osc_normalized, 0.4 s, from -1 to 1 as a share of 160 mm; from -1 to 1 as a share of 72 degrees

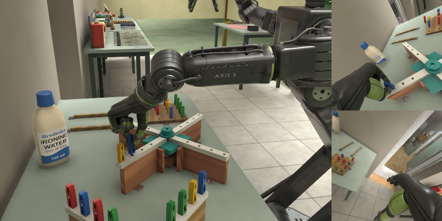R 352 -383 383, 0 0 -100, 100 0 0, 96, tips 15 -12 123, 21 106 124, 4 106 125, -13 107 122, -28 104 102. L 599 425 130, 4 -3 -100, -84 54 -5, 0, tips 15 -36 124, 16 -56 125, 7 -45 62, -10 -42 56, -22 -42 51. Base. Camera 506 1062 464, 1 -93 -38, -100 -2 0

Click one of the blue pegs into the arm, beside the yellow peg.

[0.000, 0.000, 0.000, 0.000, 0.000, 0.000, -1.00, 0.000, 0.000, 0.000, 0.000, 0.000, 0.000, 0.000, 0.000, 0.000, 0.000, 0.000, 0.000, 0.000, 0.000, 0.000, -0.002, 0.005, -0.049, 0.000, 0.000, 0.000, 1.00, 0.000, 0.000, 0.000, 0.000, 0.000, 0.000, 0.000, 0.000, 0.000, 0.000, 0.000, 0.000, 0.000, 0.000, 0.000, 0.000, 0.000, 0.000]
